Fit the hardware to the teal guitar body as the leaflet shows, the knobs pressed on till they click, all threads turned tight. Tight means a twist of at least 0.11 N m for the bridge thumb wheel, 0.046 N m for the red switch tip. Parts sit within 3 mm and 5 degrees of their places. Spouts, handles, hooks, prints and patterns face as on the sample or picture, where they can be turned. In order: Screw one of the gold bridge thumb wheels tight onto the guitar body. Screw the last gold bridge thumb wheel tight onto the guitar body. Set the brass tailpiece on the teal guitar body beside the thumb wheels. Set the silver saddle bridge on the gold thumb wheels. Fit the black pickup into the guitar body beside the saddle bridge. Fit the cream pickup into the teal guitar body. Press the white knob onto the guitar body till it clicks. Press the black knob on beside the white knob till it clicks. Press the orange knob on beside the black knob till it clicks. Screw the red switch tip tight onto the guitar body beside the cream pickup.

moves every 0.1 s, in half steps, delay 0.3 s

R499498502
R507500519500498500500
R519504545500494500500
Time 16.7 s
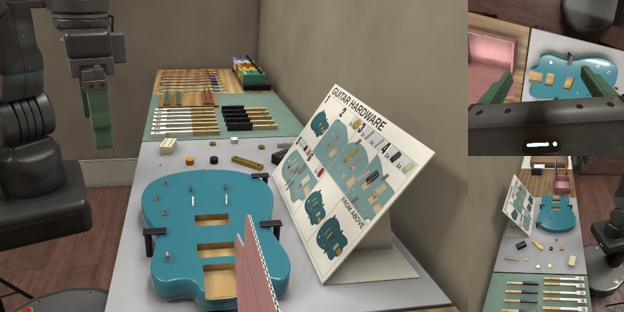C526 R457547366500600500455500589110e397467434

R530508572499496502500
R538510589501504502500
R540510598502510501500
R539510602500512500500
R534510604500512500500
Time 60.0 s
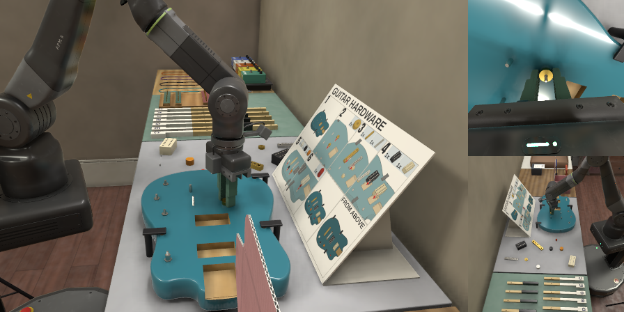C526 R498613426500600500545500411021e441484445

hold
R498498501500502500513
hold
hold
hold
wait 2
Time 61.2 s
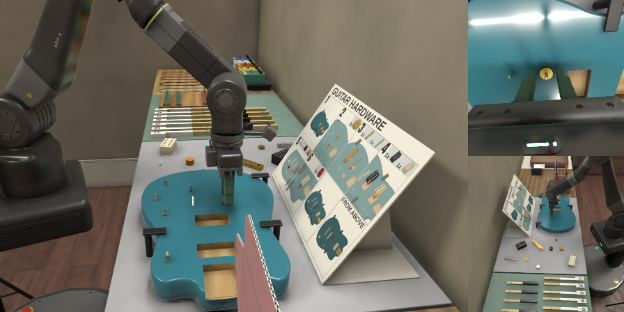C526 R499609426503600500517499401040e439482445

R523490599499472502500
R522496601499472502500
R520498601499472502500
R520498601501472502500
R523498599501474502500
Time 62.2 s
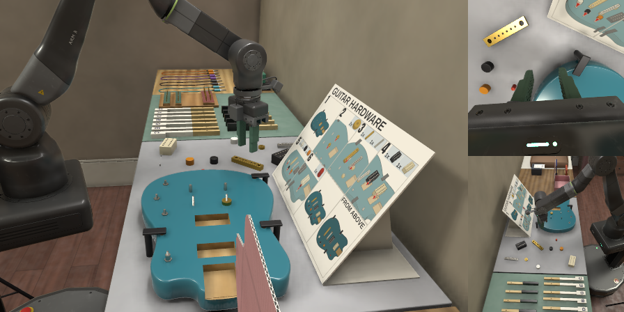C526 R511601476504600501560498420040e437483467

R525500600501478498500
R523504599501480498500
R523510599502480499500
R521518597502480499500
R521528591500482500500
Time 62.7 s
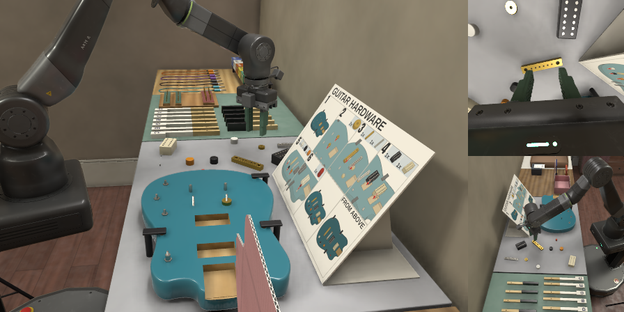C526 R517601504504600501576498435040e441490480

R515542575499486502500
R510554555499490504500
R504552530497494505500
R503542513497496503500
R499524502
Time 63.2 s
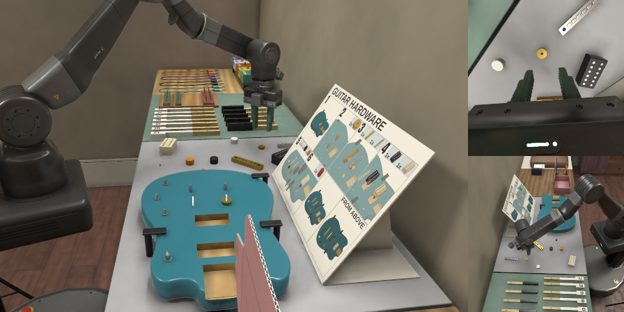C526 R523610527502600502585499448040e447502494

R498506499500500500500
R499498498
hold
hold
hold
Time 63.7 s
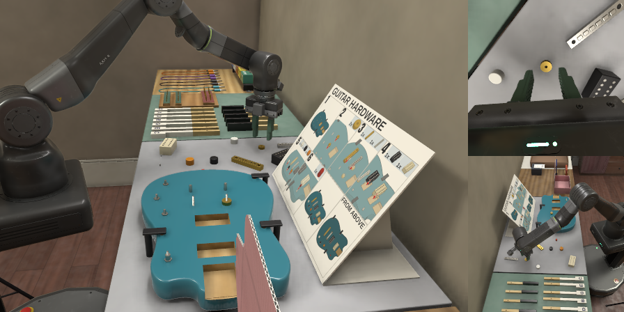C526 R523617530500600500586500450040e451510499

hold
R501498498
hold
R499498498
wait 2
R499518498
R497536497
R497540497
R498532499500500500460
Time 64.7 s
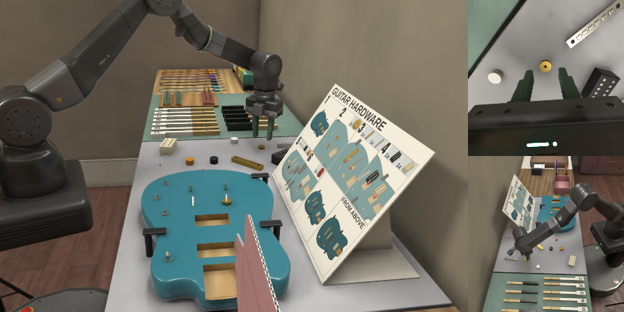C526 R524617530500600500586500450040e451510499

R498518499
R498506499
hold
hold
hold
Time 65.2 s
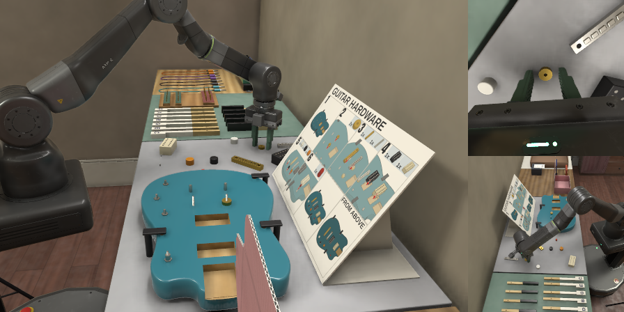C526 R523626530500600500586500450034e453514500

hold
R499464498503498497500
R498428493506494491500
R493404479507486489500
R485404463505480489500
R477420438502478492500
R469442417499480496500
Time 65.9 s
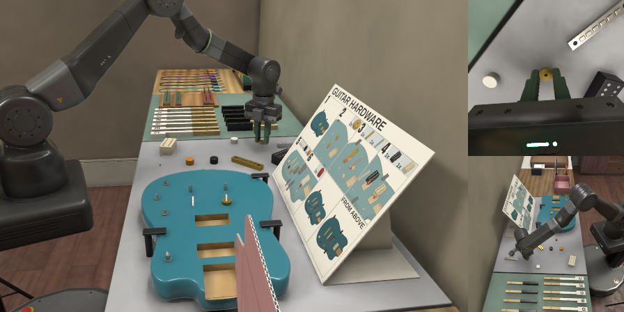C526 R523619529503600502587498451020e450508498

R462466405498482501500
R457484397495482503500
R456496395495482505500
R453498396495484505500
R455498397495486503500
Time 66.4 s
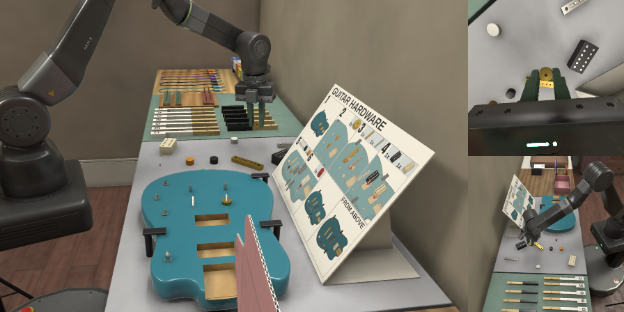C526 R517601512508600505595494468020e439490484

R456498395497486503500
R456500395497488503500
R455500397497488503500
R457498397498490501500
R457498397498492501500
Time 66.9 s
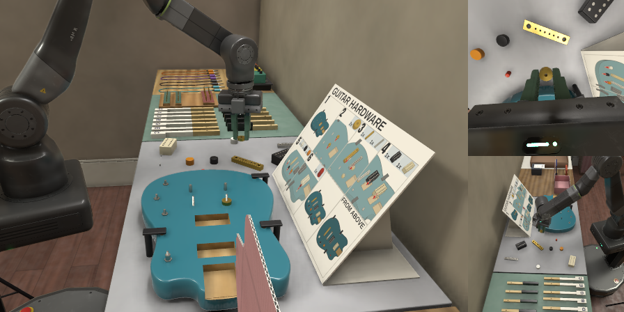C526 R505600483504600502599496483020e433481470

R455498397498492501500
R457500397498492499500
R455502397498494499500
R457502399
R459506406
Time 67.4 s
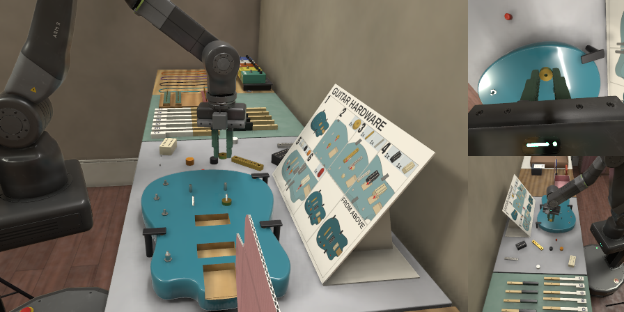C526 R493600455503600501600498493020e426476457

R463512415498500501500
R472518434497502503500
R480522457498504506500
R491514481499504504500
R497504495
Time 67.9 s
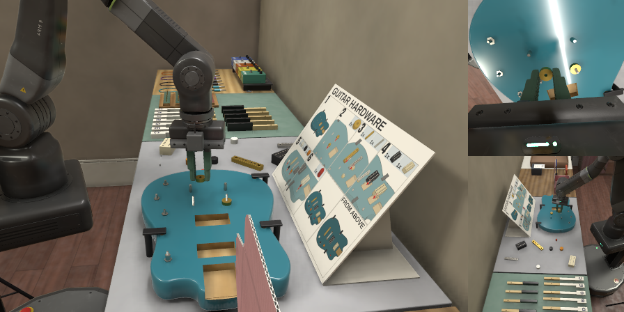C526 R482602429503600501600497495020e423474446

hold
R498498501
hold
hold
hold
R499500504
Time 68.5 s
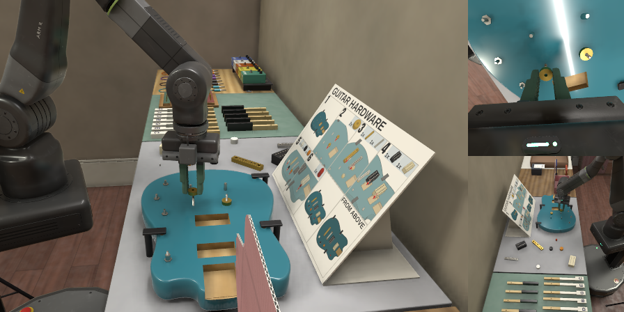C526 R480605423500600500600500493020e425475444

hold
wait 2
R498504499
R498510499500492500500
R498510499500454500500
R498504499500414500500
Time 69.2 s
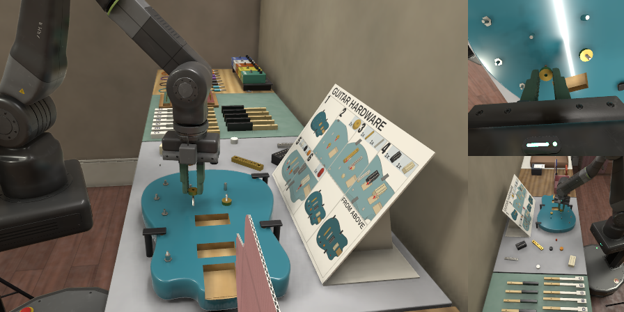C526 R480605423500600500600500493020e425475444

R498502501500394500500
R498500501500390500500
R498500501500390500500
R498500499500390500500
R500502500500388500500
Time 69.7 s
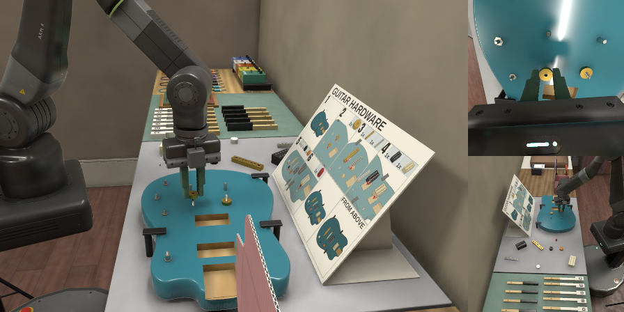C526 R480607423500600500589500546020e427476444

R499502502500396500500
R498500501498436499500
R498500501498476499500
R498498501500496500500
hold
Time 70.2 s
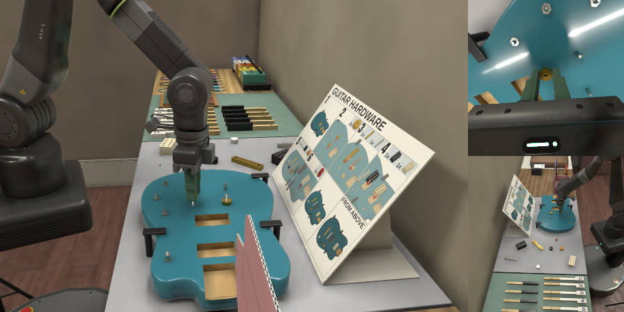C526 R480608423500600500508500600020e427476444

R498502499
R498514499
R498524501
R499522502
R500512500500506500500
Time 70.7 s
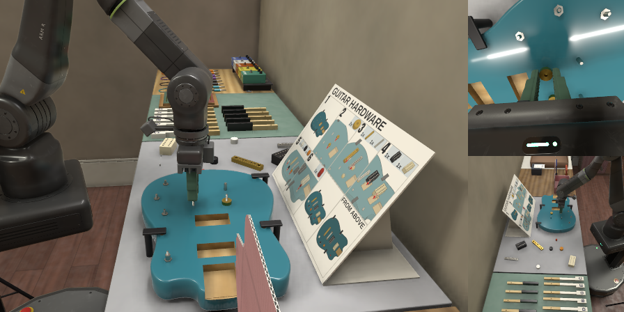C526 R480608423500600500497500600020e428476444

R498504499500542500500
R498502499500580500500
R498502499500598500500
R498502499500602500500
R498502499500602500500
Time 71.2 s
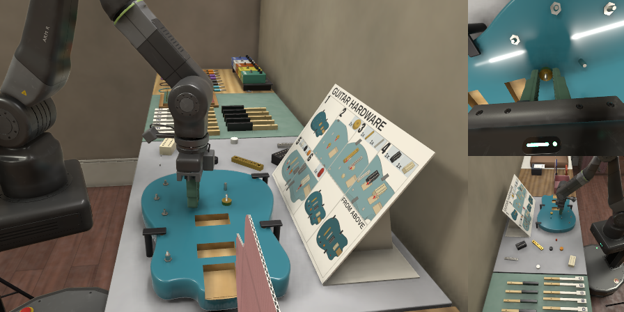C526 R480612423500600500510500599020e431478444

R498502499500602500500
R498502499498602499500
R498502499498602499500
R498502499500602500500
R498502499500602500500
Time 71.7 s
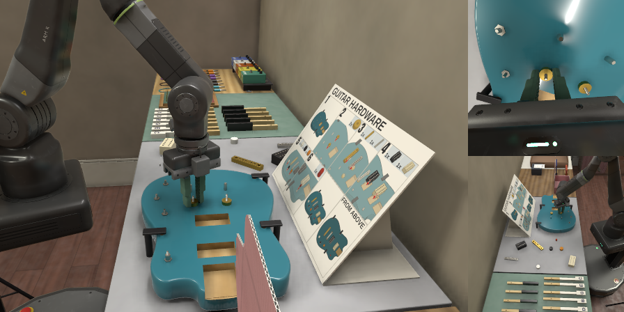C526 R480612423500600500586500551020e431478443

R498502499500602500500
R498502501500602500500
R498502501500602500500
R498502501500602500500
R498502501500602500500
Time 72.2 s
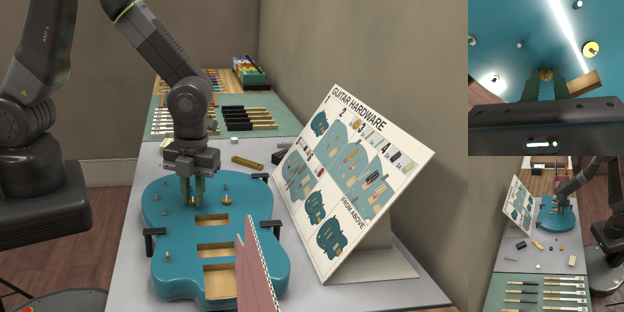C526 R480612423500600500592500461020e431478443

R498502499500596500500
R498502499500560500500
R498502499500522500500
hold
hold
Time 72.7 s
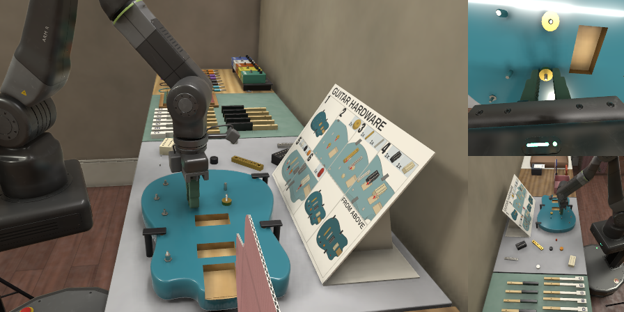C526 R480612423500600500523500403020e431478443

R498502499500500500510
R498502499500500500508
hold
hold
R498500501500492500500
R498498501500454500500
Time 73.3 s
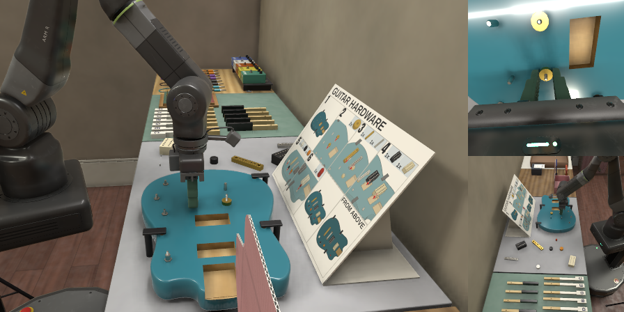C526 R480612423500600500514500401020e431478443

R499498502498414499500
R500498500500394500500
R498498501500390500500
R498498499500390500500
R498498501500388500500
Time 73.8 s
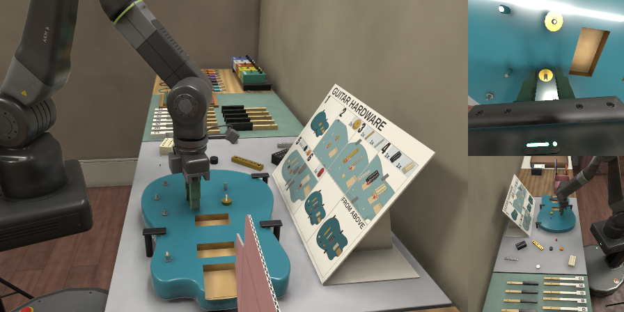C526 R480613423500600500546500411028e431478444

R500500500500388500500
R498500501500390500500
R498498501500390500500
R498498501500390500500
R500498500500390500500
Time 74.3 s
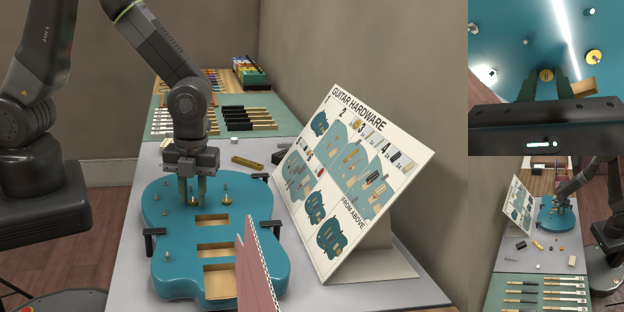C526 R480613423500600500600500495028e431478444

R500500500500388500500
R498500499500388500500
R498498501500390500500
R498498501500390500500
R498498501500390500500
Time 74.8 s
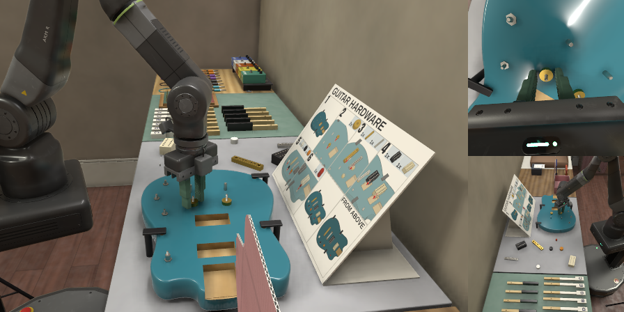C526 R480613423500600500555500583028e431478444

R498500499500390500500
R500498500500388500500
R499498502500388500500
R498498501500390500500
R498500501498390499500
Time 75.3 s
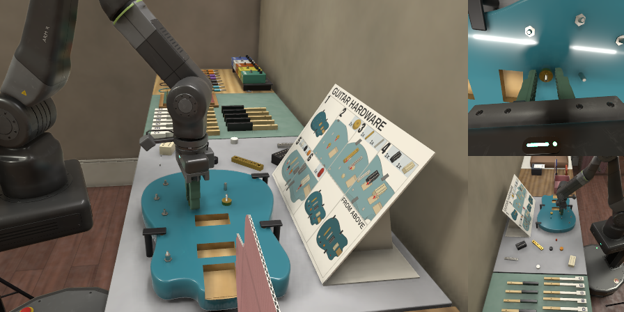C526 R480613423500600500456500590028e431478443

R498500499498390499500
R498498501500390500500
R498498499500388500500
R500498500500388500500
R498498501500390500500
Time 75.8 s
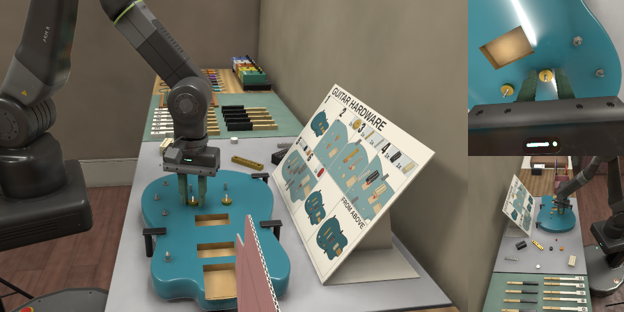C526 R480613423500600500400500508028e431478444

R498498501500390500500
R498498501500396500500
R500500500500436500500
R500500500500478500500
hold
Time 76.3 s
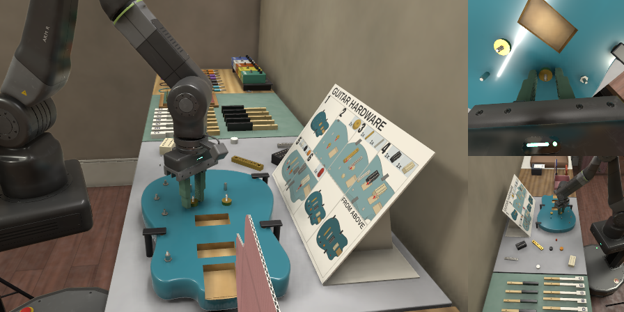C526 R480612423500600500443500418028e431478444

R498498501500500500472
hold
hold
hold
hold
hold
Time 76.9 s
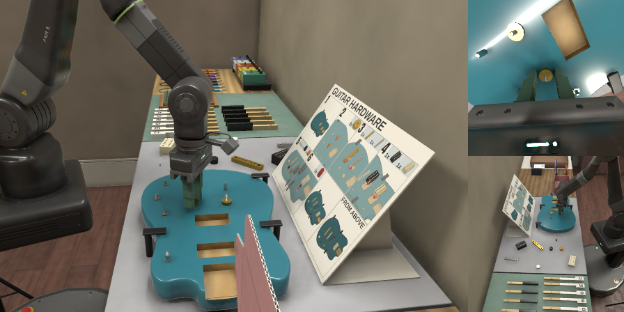C526 R480612423500600500469500405028e431478444

R498500499501508498500
R498500499501546498500
R498500499500588500500
R498500499500608500500
R498500499500610500500
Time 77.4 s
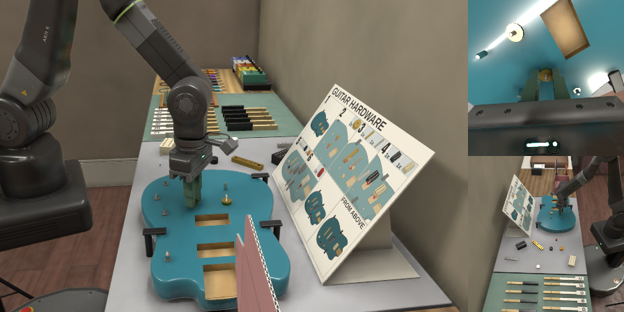C526 R480612423500600500463500407019e431478444

R498500499500610500500
R498500499500610500500
R498500499500612500500
R498500499500612500500
R498500499500610500500
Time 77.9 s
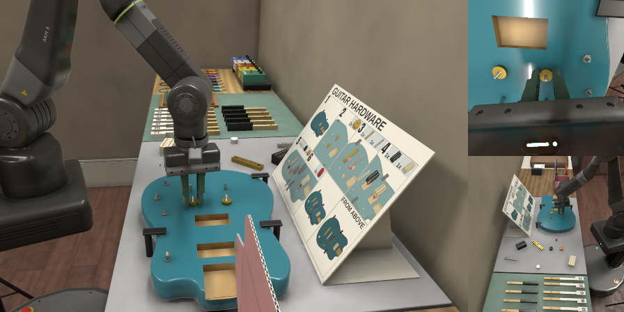C526 R480612423500600500402500481019e431478444

R498500499500610500500
R498500499500612500500
R498500499500612500500
R498500499500610500500
R498500499498610499500
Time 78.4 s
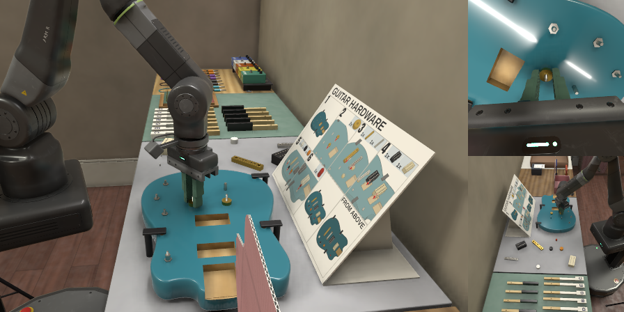C526 R480612423500600500434500575019e431478444

R498500499498612499500
R498500499500612500500
R498500499500610500500
R498500499500610500500
R498500499500610500500
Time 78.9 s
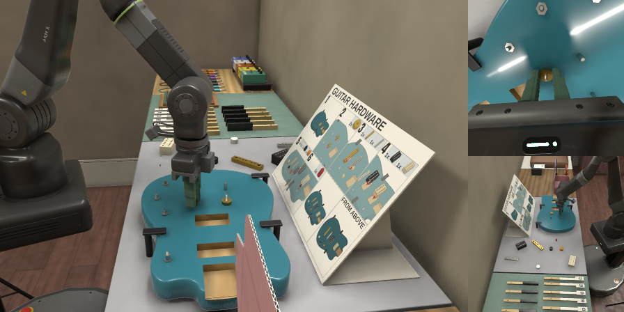C526 R480613423500600500532500595019e431478444

R498500499498612499500
R498500499500612500500
R498500499500610500500
R498500499500610500500
R498500499500610500500
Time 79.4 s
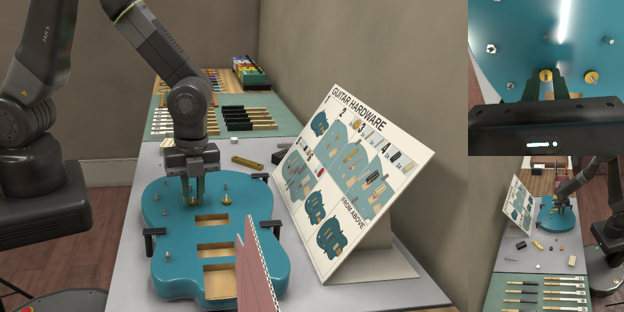C526 R480613423500600500598500520019e431478444

R498500499500612500500
R498500499500612500500
R498500499500610500500
R498500499500602500500
R498500499500564500500
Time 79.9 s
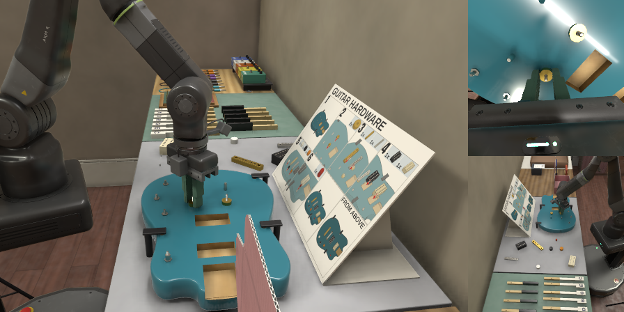C526 R480613423500600500566500425019e431478443

R498500499500524500500
hold
hold
R498500499500498500510
R498500499500498500509
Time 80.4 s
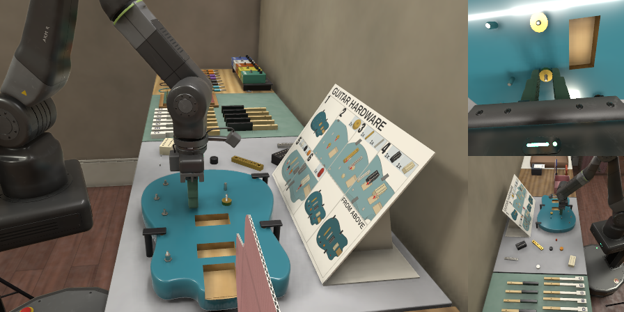C526 R480613423500600500512500401019e431478443

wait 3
R498498501
R498498501500492500500
R498498501500454500500
R499498502500412500500
R499498502500392500500
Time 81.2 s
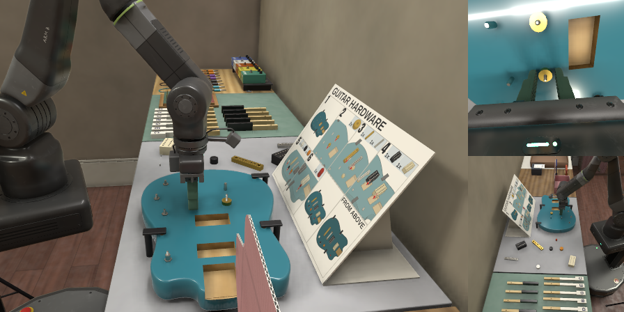C526 R480613423500600500513500401028e431478443

R498500499500390500500
R498500499500390500500
R498498499500388500500
R498498501500388500500
R498498501500390500500
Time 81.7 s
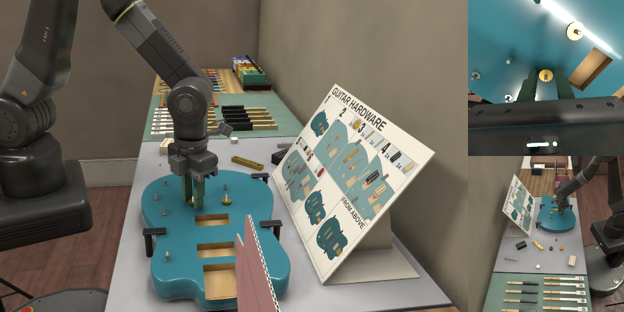C526 R480613423500600500577500436028e431478443

R499500502500390500500
R499500502501388498500
R498498499500388500500
R496498499500390500500
R498498501500390500500
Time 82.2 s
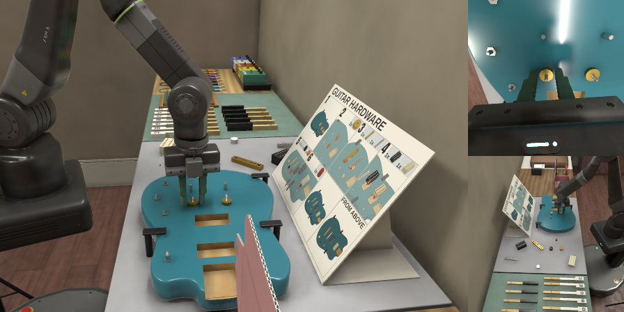C526 R480613423500600500594500535028e431478444

R499500502500388500500
R499500502500388500500
R498498499500390500500
R498498499500390500500
R498498501500388500500
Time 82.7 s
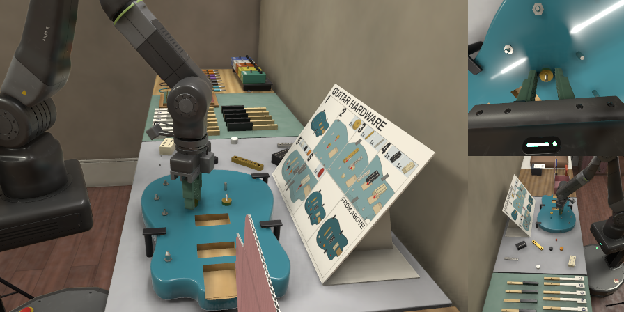C526 R480613423500600500517500599028e431478444

R498500501500388500500
R498500501500388500500
R498498499500390500500
R498498499501390498500
R498498499501388498500
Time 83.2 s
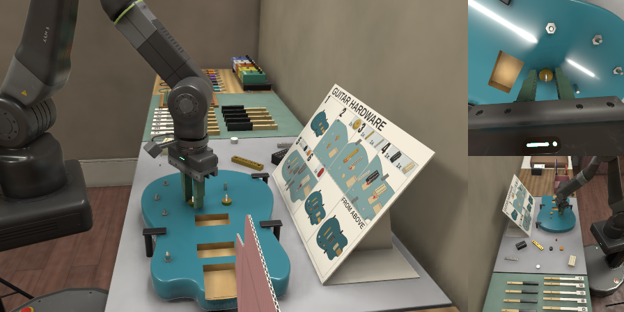C526 R480613423500600500423500564028e431478444

R498500501500388500500
R499498502500390500500
R499498502500390500500
R498498499500388500500
R498500499500396500500
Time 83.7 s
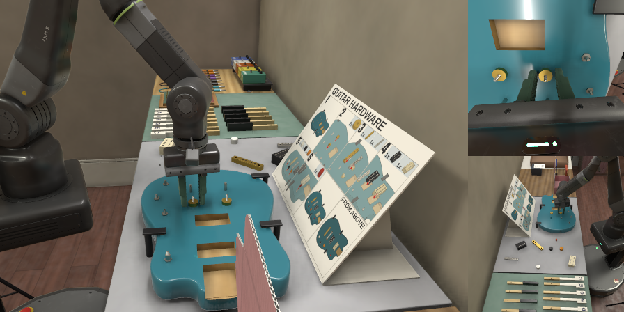C526 R480613423500600500406500466028e431478443

R498500501501436498500
R498498501501478498500
R498498501500496500500
R500500500500500500472
hold
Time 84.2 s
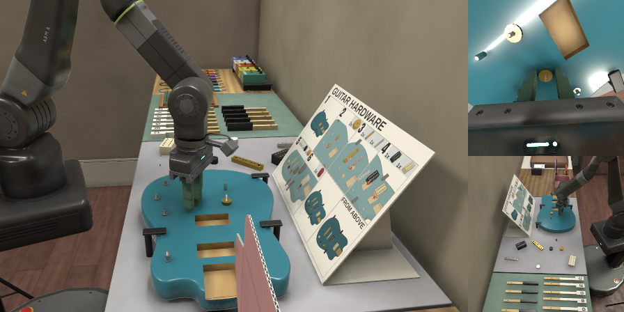C526 R480613423500600500468500405028e431478444

R498498501
hold
hold
hold
R498498501500508500500
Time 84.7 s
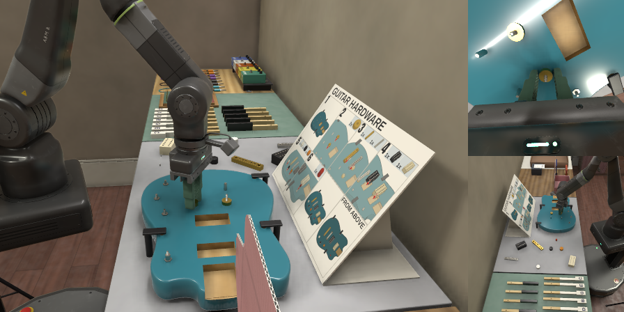C526 R480613423500600500470500405021e431478443

R498498501500546500500
R498498501500588500500
R498498501500606500500
R498498501500610500500
R498498501500612500500
R498498501500612500500
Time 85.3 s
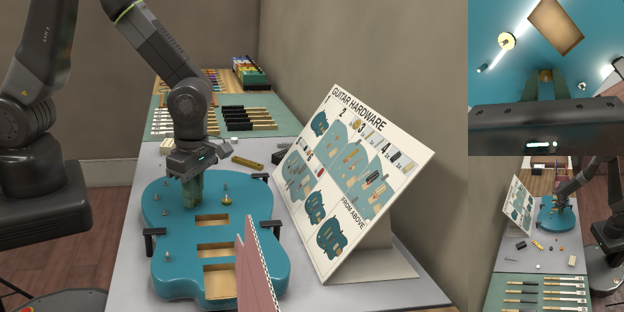C526 R480613423500600500440500420021e431478443

R498498501500610500500
R498498501500610500500
R498498501500610500500
R498498501500612500500
R499498502500612500500
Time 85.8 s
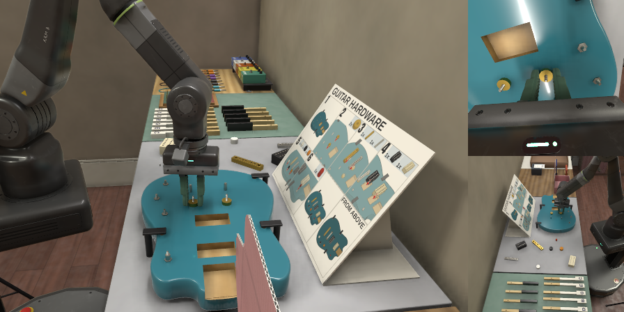C526 R480613423500600500401500512021e431478444

R499498502500610500500
R500498500500610500500
R500498500500612500500
R500498500500612500500
R500498500500610500500
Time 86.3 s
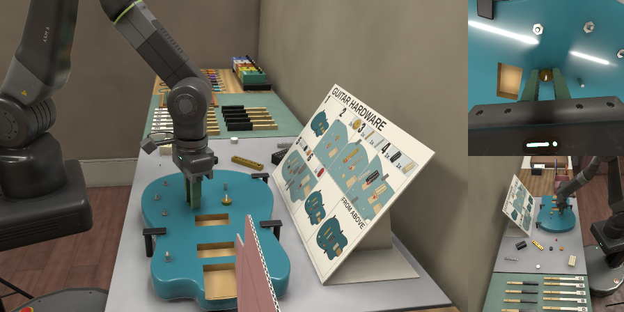C526 R480613423500600500460500592021e431478444

R500498500501610498500
R500498500501612498500
R498498499500612500500
R498498499500610500500
R498498499501610498500
